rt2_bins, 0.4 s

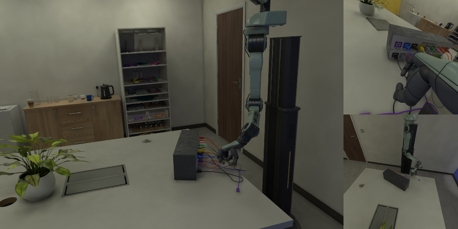R 376 238 855, 20 21 -96, 61 -79 -5, 13, tips 22 34 129, 24 79 131, 8 52 90, -13 48 80. Base. Camera 927 1598 1574, -16 -95 -26, -98 18 -5

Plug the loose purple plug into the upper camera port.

0 111 164 108 129 115 183 227 128 128 128 128 128 128 128 128 128 128 128 128 128 128 128
